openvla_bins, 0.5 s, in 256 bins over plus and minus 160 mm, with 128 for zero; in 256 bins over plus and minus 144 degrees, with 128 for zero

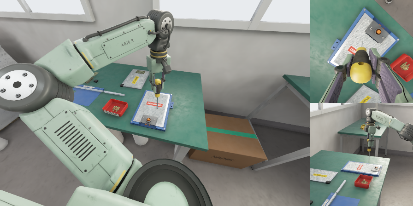R 14 -80 503, 0 68 73, -92 29 -28, 31. Base. Head 13 47. Camera 530, 0 -68 -73

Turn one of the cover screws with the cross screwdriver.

114 158 101 128 92 90 46 128 128 128 128 128
